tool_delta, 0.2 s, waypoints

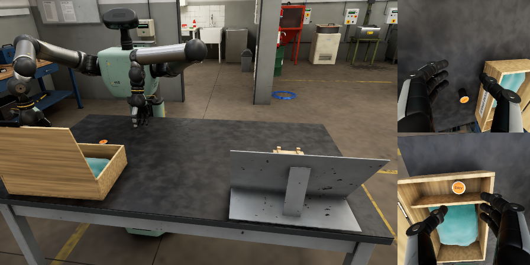R -700 509 948, 1 100 1, 13 -1 99, 63, tips 0 -41 145, 23 40 147, 0 40 147, -23 39 147. L -306 524 1114, -4 97 -25, -15 -25 -96, 61, tips 0 40 145, 23 -37 146, 0 -39 146, -23 -37 146. Base. Camera 666, -1 46 89, 100 3 0

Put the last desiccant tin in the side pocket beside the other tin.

R487513500501500500501t500500500i500500500m500501500r500500500 L506503501501500500501t500500500i500499500m500500500r500500500 B500500500
